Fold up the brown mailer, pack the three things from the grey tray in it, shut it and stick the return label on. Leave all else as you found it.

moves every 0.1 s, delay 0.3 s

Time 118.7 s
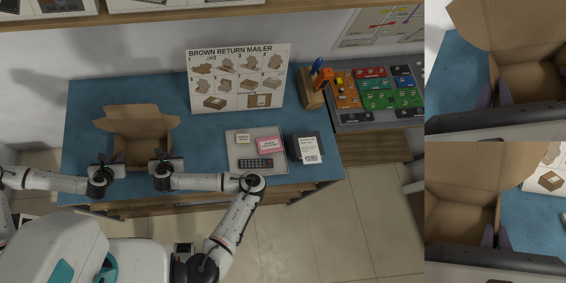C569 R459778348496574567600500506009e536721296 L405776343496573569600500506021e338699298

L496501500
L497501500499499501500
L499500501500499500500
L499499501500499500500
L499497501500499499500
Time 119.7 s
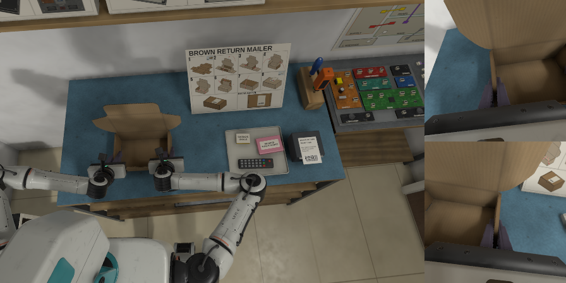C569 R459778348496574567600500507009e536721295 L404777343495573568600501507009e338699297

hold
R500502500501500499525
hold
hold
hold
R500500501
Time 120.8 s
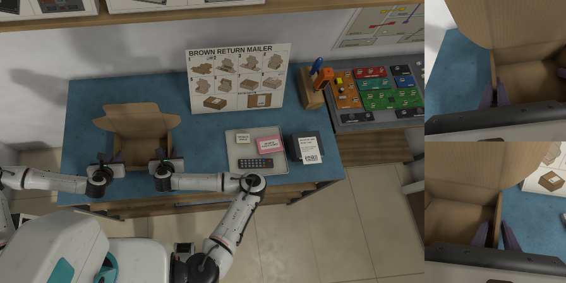C569 R459779348496573568600499507034e536721295 L404776343496573568600499507009e337699297

R500469499490499501500
R499467498490499501500
R500467497490499501500
R500467497490499501500
R486474497488500501500
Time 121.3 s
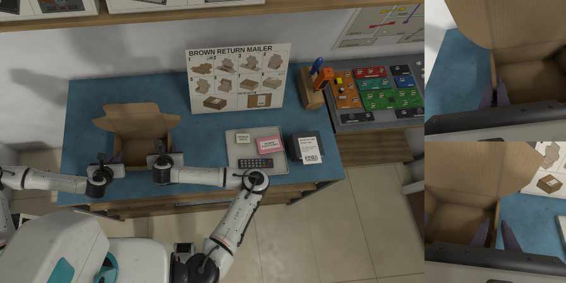C569 R459769348494580560600501508034e537715297 L404776343496573568600500507009e337699297

R460488496484499502500
R442498496481498502466
R438500497482499502500
R439501500485499502500
R439502505488499502500
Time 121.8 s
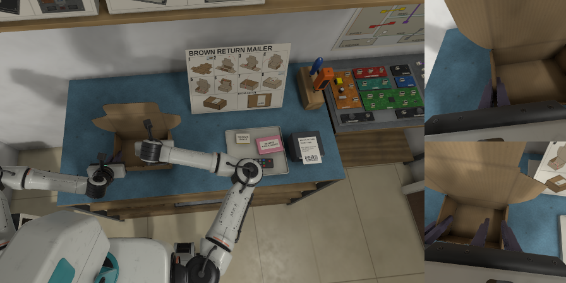C569 R447757346491592538599506509034e529706303 L404776343496573568600500507009e337699297

R441504509490499501500
R446505512492499501500
R455506511495500502500
R475511507
R493516503501500501500 L501500500
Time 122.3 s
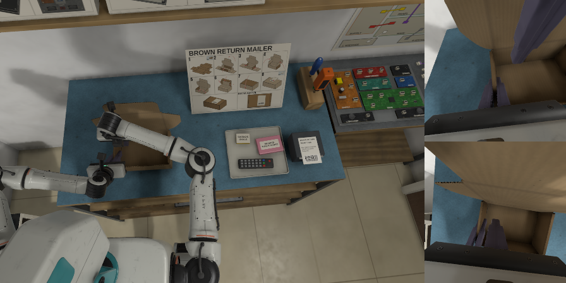C569 R414758348489599511599510508000e494703311 L404776343496573568600500507009e337699297

R502518502 L501502500
R502517502 L500504500
R502518502 L500502501
R502521502 L500502501
R502522503
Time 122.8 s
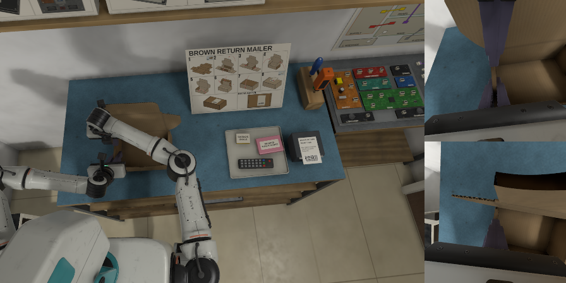C569 R405764350487599508599513508000e479704309 L404777343496574567600500507009e337699297

R502521503
R502521503
L500502501500500500510
L500502501499500500503
R502522503
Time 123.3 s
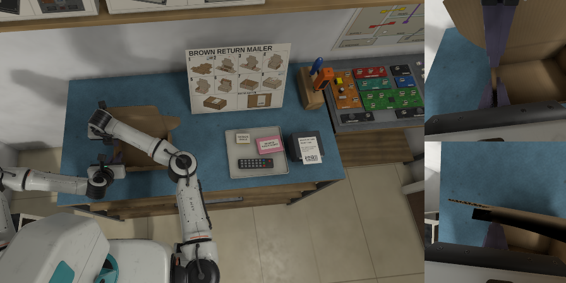C569 R405765350485599508599514509000e480705309 L404777343496573569600499506009e337700297

hold
hold
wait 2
L500501502
hold
hold
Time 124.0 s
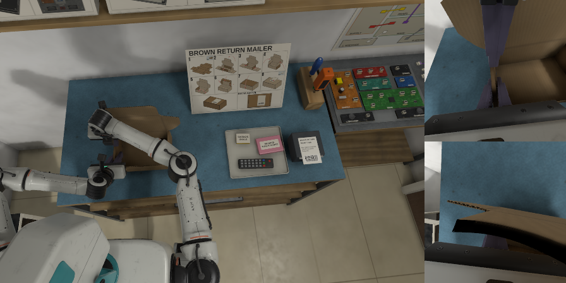C569 R404765350485599508599514509000e480705309 L404778342496573568600499506012e337700297

R514498502500503497500 L500501502500499500495
R528478501499507497500e521492505
R544472499499511498500e537494506 L499501501
R558482495499514497500 L500500500
R565495495498516497500 L500500509500501500500
R566500495497517498500 L500500519500502500500
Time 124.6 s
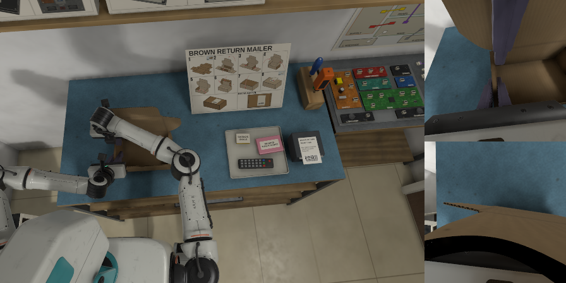C569 R410761350488599507599512504000e484704310 L404778343496573568600499507012e337700297

R567502494496516497500 L500500522500502500497
R567502494496516497500 L501500520500502500521
R566502494496517497500 L501500512
R566502494496517497500 L500500504
R566502495497516497500
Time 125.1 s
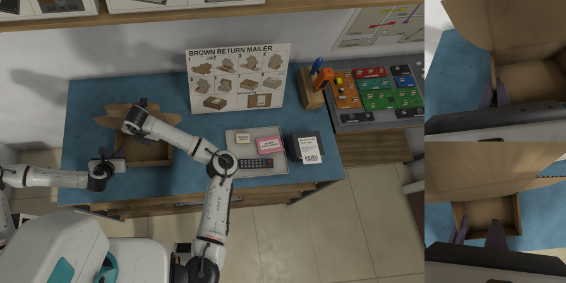C569 R444756347494600506596508475000e513705309 L404778349497573568600500505009e337699297

R566503497497516498500 L500496500500500499500
R565504500498517498500 L499476499497497496500
R564504503498517499500 L497454500493492493500
R564505506499516499500 L492446503487486487500
R564507508500516499540 L486448506482481482500
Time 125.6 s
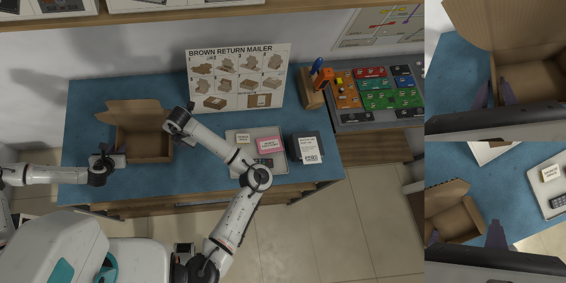C569 R480757344499600502584502446000e539706298 L405777353498573568600499503030e337698297

R563507510500517499540 L481456509478477478500
R563507510500517500540 L478464511475475475500
R563507509500517500540 L477468513475474474500
R563507509500517499540 L477470513475473474500
R563507510500517499540 L477470513475473474500
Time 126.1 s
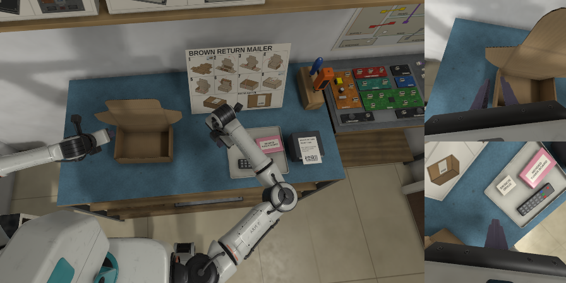C569 R515760347500600501563501422000e554705284 L399751355504589546591478535030e329685291

R563507510500517499525 L478470514475474474500
R562507509500516499500 L479469516476474475500
R557506509501515499500 L479469516477475476500
R536507506501510499500 L482473514481479480500
R513508503 L485479512485483484500
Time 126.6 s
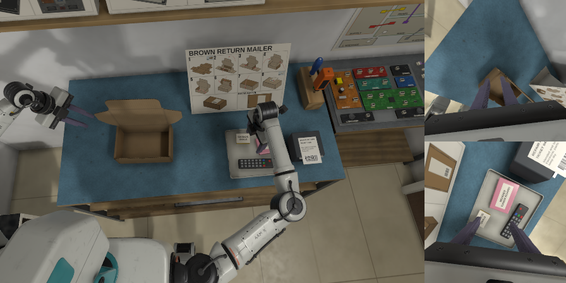C569 R550764352499600500534500406085e559705278 L386733362537592510545472585030e327686290

R501509501 L487481511486485486500
R499508501 L489484510488487489500
R500505501 L494491506494493494500
L498498502
hold
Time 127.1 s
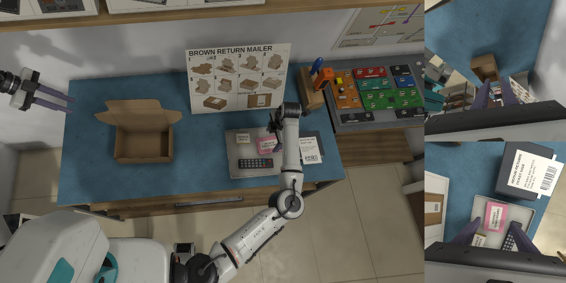C569 R566768355500600500520500402085e558705280 L377719369567574499504497600030e338685297

R499500500
R500504500500501500500
R502516500
R502526500500501500500
R501527501500501500500
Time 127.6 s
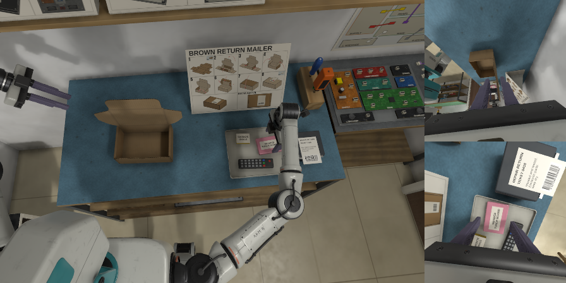C569 R566769355500600501520500402085e558705280 L375717371571571500498503600030e342684299

R501522501
R500515500
R500509500
hold
R500501500
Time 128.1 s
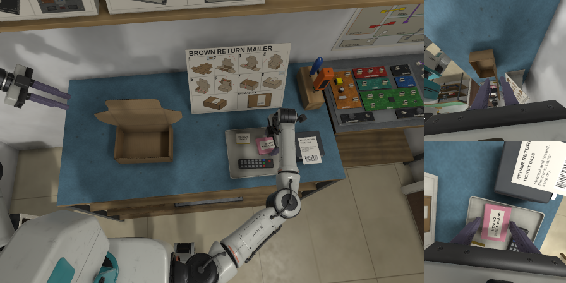C569 R567781355500600500518500402085e556709281 L375717371571571500498503600030e342684299

R500500500500500500481
hold
hold
hold
hold
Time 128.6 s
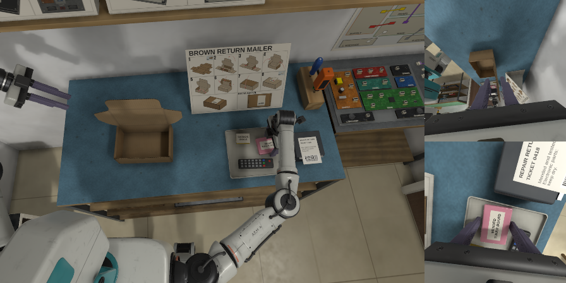C569 R567783355500600500518500402085e556710281 L375717371571571500498503600030e342684299

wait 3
R499499499
R499498499
R499498499
hold
hold
R495473500
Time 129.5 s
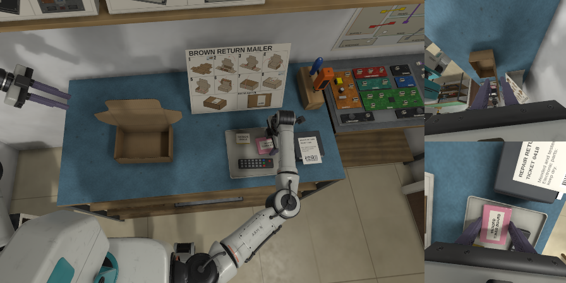C569 R567783355500600500518500402074e557710280 L375717371571571500498503600030e342684299

R486449499500501500500
R469448497500502500500
R453463496500502500500
R444478496499502500500
R439488496499503501500
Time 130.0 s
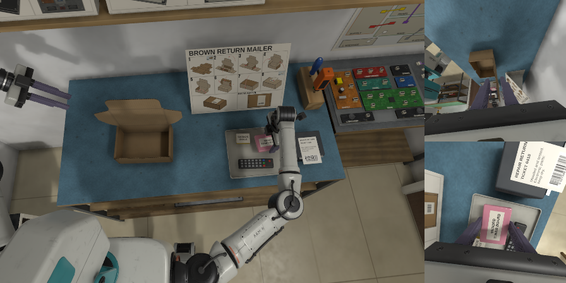C569 R564771355500600501517501402074e558706279 L375717371571571500498503600030e342684299

R436493496499503501500
R435495496500503501500
R436495496500503501500
R436495496499503501500
R436494496499503501500
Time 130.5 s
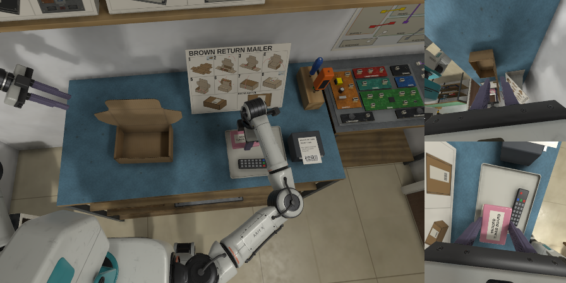C569 R534759353501600501513501401074e556705282 L375717371571571500498503600030e342684299

R436495496500502501500
R437495497500502501500e471496523
R437496498500502500500e467490524
R436498499e462491524
R436500500501501501500
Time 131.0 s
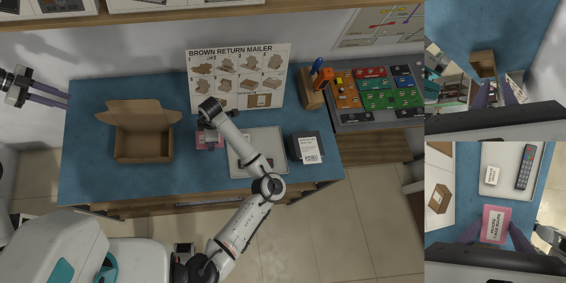C569 R498756350500600500507500400074e544706294 L375717371571571500498503600030e342684299

R436500501
R437501501500501501500
R436502501
R441503501
R464507501501500500500
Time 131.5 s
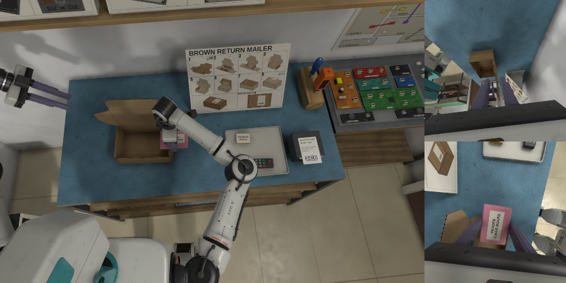C569 R463756350500600500504500400074e522703306 L375717371571571500498503600030e342684299

R488512501
R500509501
hold
hold
hold
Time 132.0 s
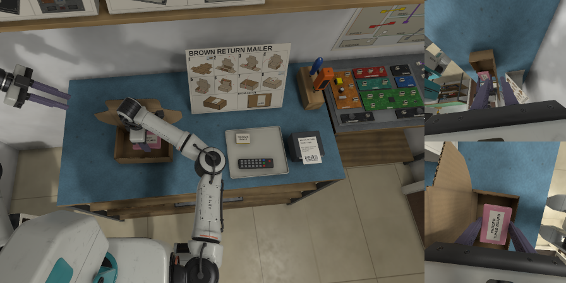C569 R439759350501600500503500400074e502703310 L375717371571571500498503600030e342684299

R501519500
R501538500
R501545500
R500541500
R500530499
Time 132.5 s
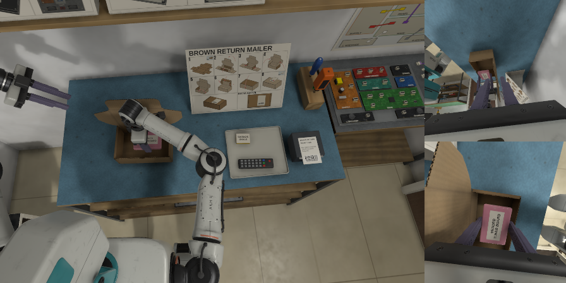C569 R440763351500600500504500400074e502705310 L375717371571571500498503600030e342684299

R500517500501500500510
R501507500500500500507
hold
hold
hold
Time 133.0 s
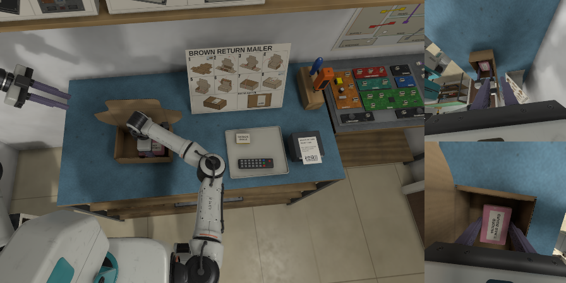C569 R440781351500600501504501400074e502714309 L375717371571571500498503600030e342684299

hold
hold
hold
R500474500
R502448500500501500500
R512442500500505500500
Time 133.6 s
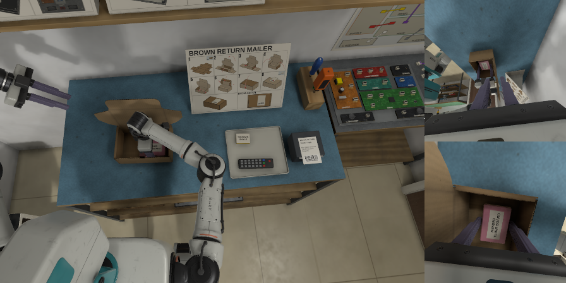C569 R440782350500600500504500400081e502714309 L375717371571571500498503600030e342684299

R525451499500509500500
R541468499500514500500
R554486499499519500500
R560497499499521500500
R561501499499522500500
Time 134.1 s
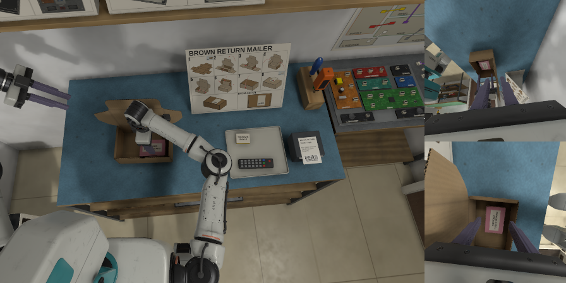C569 R445759350500600501496501400081e508704310 L375717371571571500498503600030e342684299

R560503500500524500500
R560505503500525500493
R560506506499527500500
R559507509499529500500
R559509511499531499500
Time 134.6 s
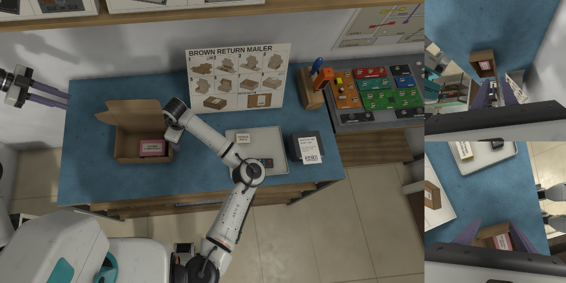C569 R477756350500600501457501410081e533704301 L375717371571571500498503600030e342684299

R559509513500532499500
R559509513501532499500
R558509513501532500500
R558510513500532500500
R554510512500530499500
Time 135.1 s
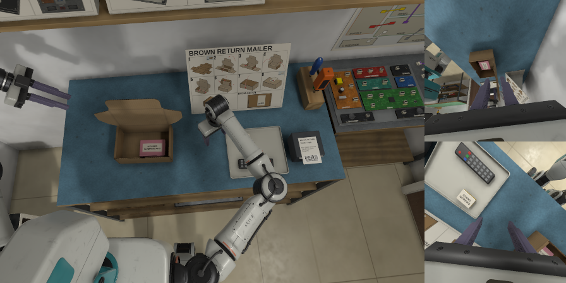C569 R510760355500600500415500447074e548705291 L375717371571571500498503600030e342684299

R534513507500518499500
R511514503
R500509501501500499500
hold
hold
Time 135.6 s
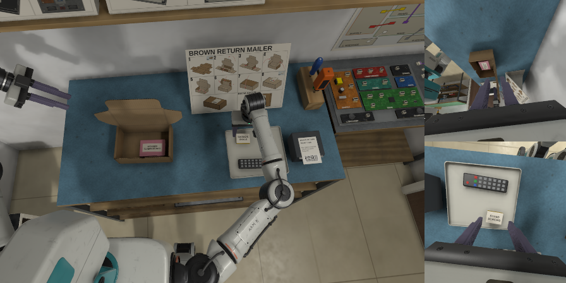C569 R538766361499600500400499498074e551706287 L375717371571571500497503600030e342684299

hold
R498514501
R497527502
R498528502
R500522501
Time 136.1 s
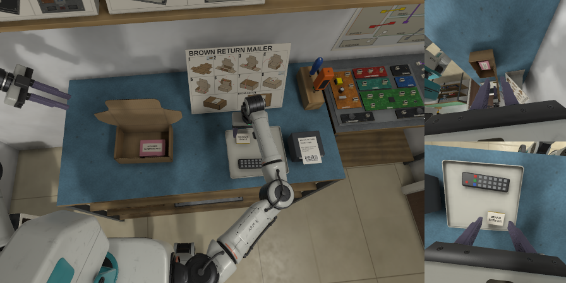C569 R538769361500600500400500498074e551706287 L375717371571571500498503600030e342684299

R500516500
R500510500
R500505500
hold
hold
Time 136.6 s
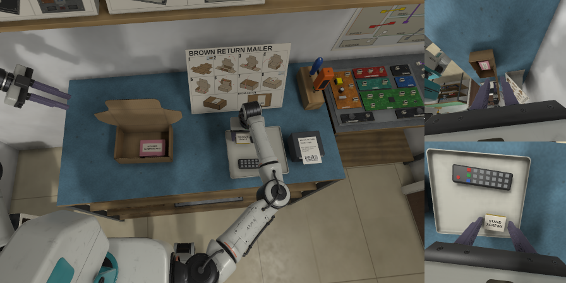C569 R537781362500600500400500498074e550711287 L375717371571571500498503600030e342684299

R500500500500500500476
hold
hold
hold
hold
hold
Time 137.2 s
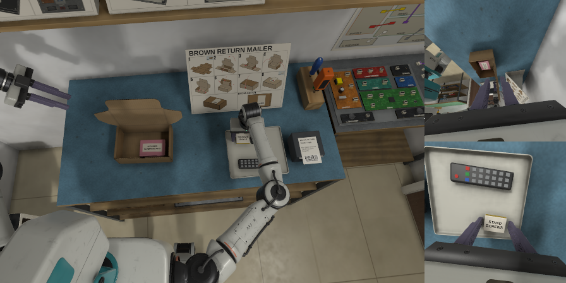C569 R537782362500600501400500498073e550712287 L375717371571571500498503600030e342684299

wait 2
R495474499500496500500
R487450497500490500500
R473448493500479500500
R459460490499469500500
R449474488499461500500
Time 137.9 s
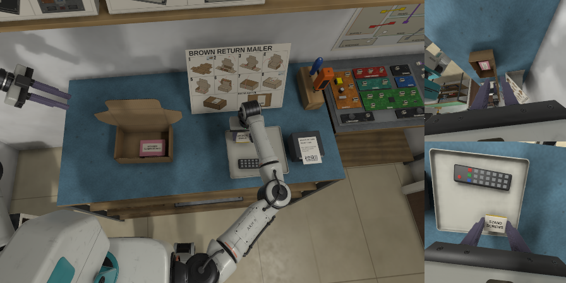C569 R536775362500600501400500493059e550710287 L375717371571571500498503600030e342684299

R443485487499456500500
R441491486499455500500
R440492487499456500500
R440493488500460500500
R440494490500466501500
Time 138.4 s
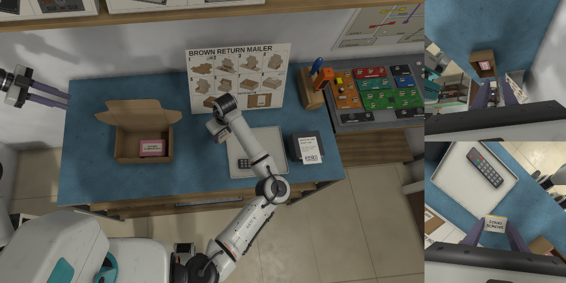C569 R510759355501600501427501432059e548704290 L375717371571571500498503600030e342684299

R439496493499473501500
R438498495499480500500
R438499497500487500500
R439500499501492501500
R439501500501495501500
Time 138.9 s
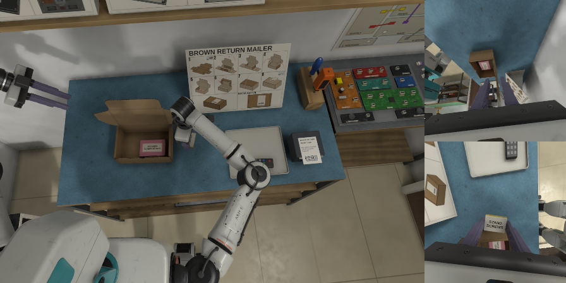C569 R477755350500600500484500401059e534704300 L375717371571571500498503600030e342684299

R439501500500496500500
R438501500500496500500
R438501500501496501500
R438501501501496501500
R443502501501496501500
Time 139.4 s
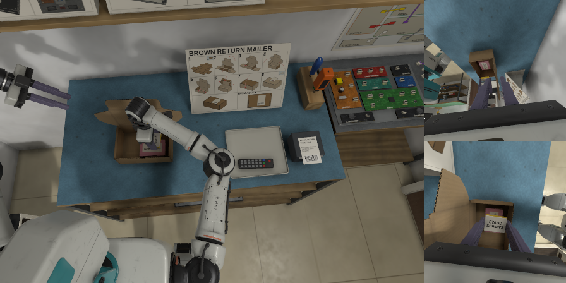C569 R443756349501600499497499400059e508702310 L375717371571571500498503600030e342684299

R464507501
R488512501
R501509501
hold
R500500500
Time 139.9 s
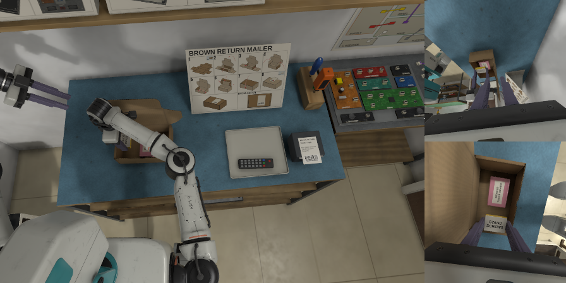C569 R416758349501600500504500400059e479699309 L375717371571571500497503600030e342684299

hold
R500503500
R501519500
R500536500
R500544500
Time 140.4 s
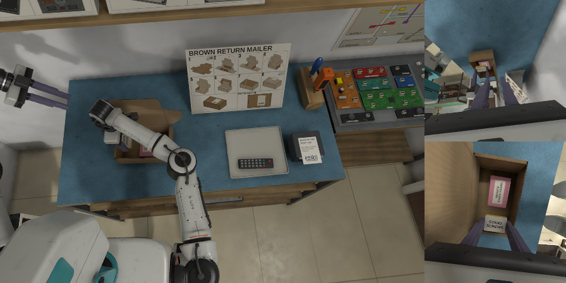C569 R417760350500600500503500400059e480701309 L375717371571571500498503600030e342684299

R500542500
R500529500
R500516501501500500510
R500507500501500500506
hold
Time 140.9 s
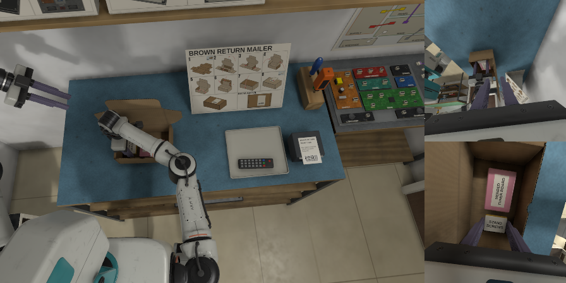C569 R417779349500600500503500400059e479709308 L375717371571571500498503600030e342684299

hold
hold
hold
hold
hold
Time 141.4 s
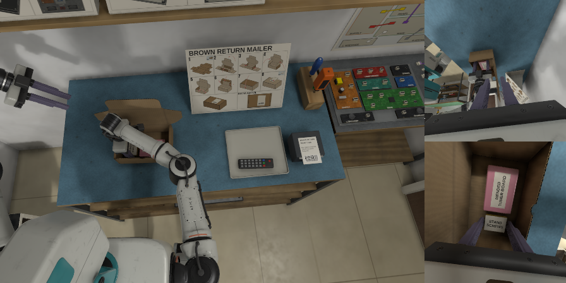C569 R417782350500600501503501400065e480712308 L375717371571571500498503600030e342684299

R501472500
R503446500
R515441500e515474507
R530451500e529483506
R547469500499500500500
R559487500
R564497500
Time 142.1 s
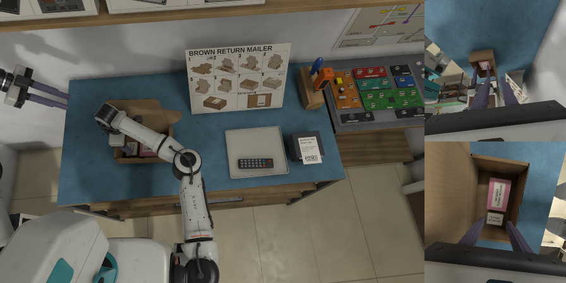C569 R421761349500600501503501400065e484703310 L375717371571571500498503600030e342684299

R566501500
R566502499
R565502499
R565502499
R565503497
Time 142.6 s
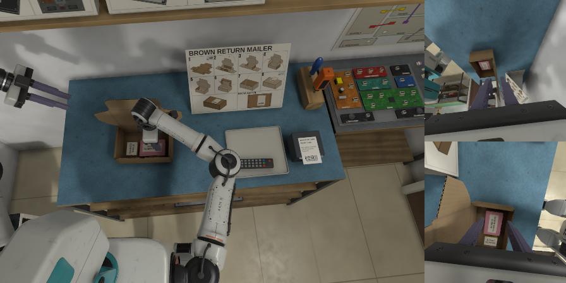C569 R454756350499600501503501400065e513702309 L375717371571571500498503600030e342684299

R564505494
R563506492499501499492
R562507489
R562508486
R562508485
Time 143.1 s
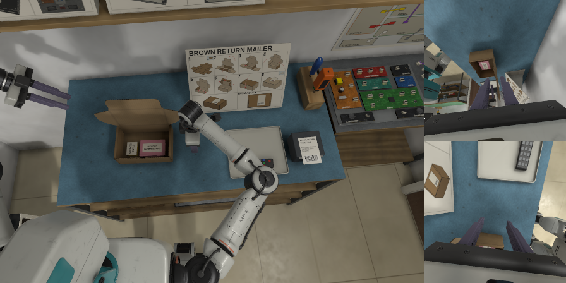C569 R489757348499600501503501400065e540704297 L375717371571571500498503600030e342684299

R562508485
R562508486
R561508485
R561508485
R558509486
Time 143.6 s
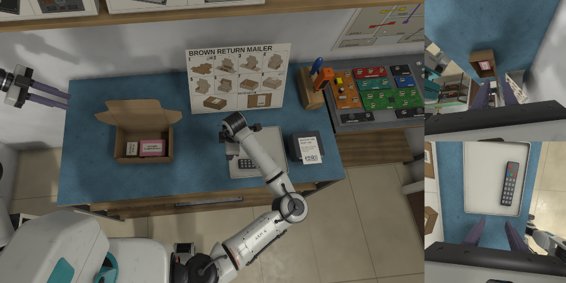C569 R524762340500600501503501400057e560704277 L375717371571571500498503600030e342684299

R536512492
R512514498
R500510500
hold
hold
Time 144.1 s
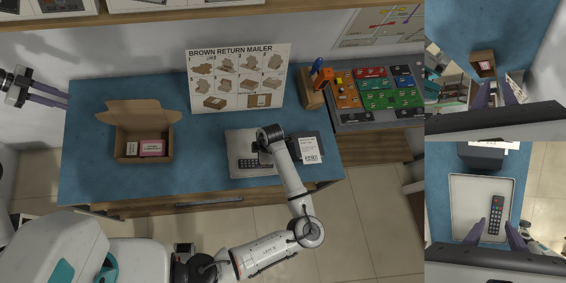C569 R550767334499600500503500400057e569702261 L375717371571571500498503600030e342684299

hold
R499513499
R498526498
R498528499
R499523500
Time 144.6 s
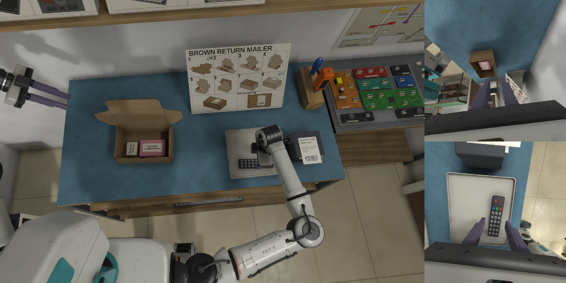C569 R550769334500600500503500400057e569703261 L375717371571571500498503600030e342684299

R500516500
R501510500
hold
R500501500
R499500500500500500476
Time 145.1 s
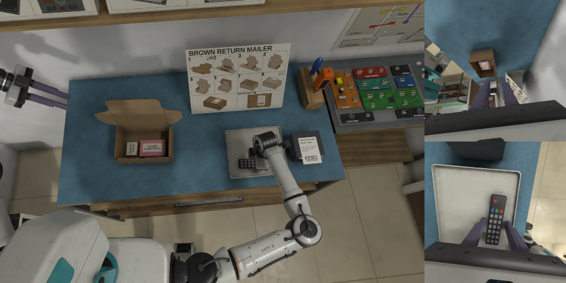C569 R549782333500600500503500400057e568706261 L375717371571571500498503600030e342684299

R500500500
hold
hold
hold
hold
hold
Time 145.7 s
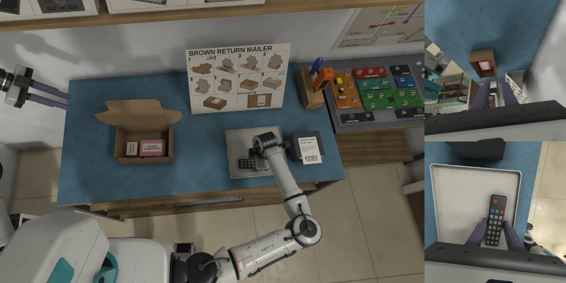C569 R549782333500600500503500400042e568706261 L375717371571571500498503600030e342684299

hold
R494473502
R485448504
R469448507
R453462511500500500500e489494526
R442476515
R438486516
